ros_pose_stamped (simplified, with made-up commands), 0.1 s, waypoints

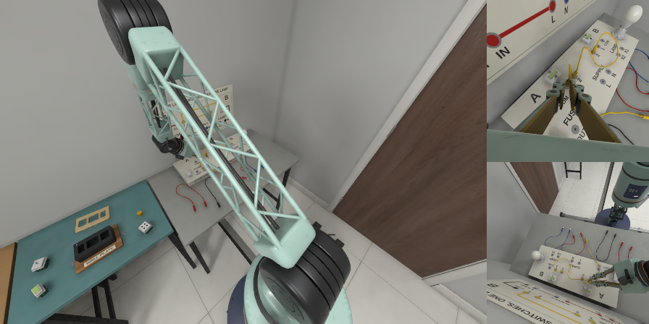R 877 -150 898, 31 -55 -78, -87 -50 0, 11. Base. Camera 42 157 1631, 55 -47 -69, -65 -76 0
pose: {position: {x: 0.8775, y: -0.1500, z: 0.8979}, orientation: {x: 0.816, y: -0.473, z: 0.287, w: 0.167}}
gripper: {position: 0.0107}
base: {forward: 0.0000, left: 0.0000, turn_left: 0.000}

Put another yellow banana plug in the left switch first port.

pose: {position: {x: 0.8794, y: -0.1509, z: 0.8984}, orientation: {x: 0.817, y: -0.469, z: 0.291, w: 0.167}}
gripper: {position: 0.0004}
base: {forward: 0.0000, left: 0.0006, turn_left: 0.000}
